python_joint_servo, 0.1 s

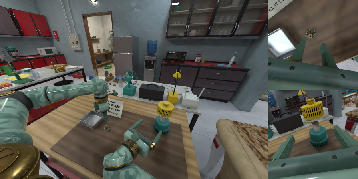R joints 54 -21 -90 83 5 -135 -49, 462 160 156, 99 -11 -6, -11 -99 0, 98. L joints 78 85 -68 116 124 -109 -142, 405 424 124, 0 -1 -100, -47 -88 1, 38. Torso joints 265. Base. Head 35 28. Camera 172 52 528, 73 50 -47, 57 -82 0
right.servo_j([0.949, -0.364, -1.565, 1.443, 0.095, -2.352, -0.857])
right.gripper.move(0.098)
left.servo_j([1.357, 1.478, -1.184, 2.027, 2.156, -1.907, -2.481])
left.gripper.move(0.038)
torso.move(0.265)
base.move(0.000, 0.000, 0.000)
head.move(0.602, 0.489)

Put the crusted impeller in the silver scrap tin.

right.servo_j([0.950, -0.365, -1.566, 1.439, 0.095, -2.350, -0.855])
left.servo_j([1.259, 1.491, -1.226, 2.011, 2.014, -1.734, -2.550])
head.move(0.601, 0.491)
